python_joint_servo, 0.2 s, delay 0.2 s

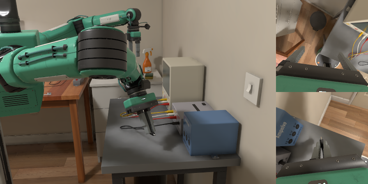R joints 113 57 -126 127 -109 94 -37, 481 -367 83, 14 -48 -86, -96 -28 0, 10. L joints 107 42 -93 87 -78 99 -134, 639 254 253, 0 0 -100, 0 -100 0, 110. Torso joints 551. Base. Camera 190 -1093 470, 31 90 -30, 94 -33 -2
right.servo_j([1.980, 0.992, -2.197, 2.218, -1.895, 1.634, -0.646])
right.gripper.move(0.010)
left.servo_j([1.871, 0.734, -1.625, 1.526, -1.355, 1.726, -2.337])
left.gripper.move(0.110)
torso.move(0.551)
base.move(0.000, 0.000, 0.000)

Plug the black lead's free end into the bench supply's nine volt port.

right.servo_j([1.968, 1.122, -2.177, 2.212, -2.056, 1.535, -1.030])
right.gripper.move(0.000)
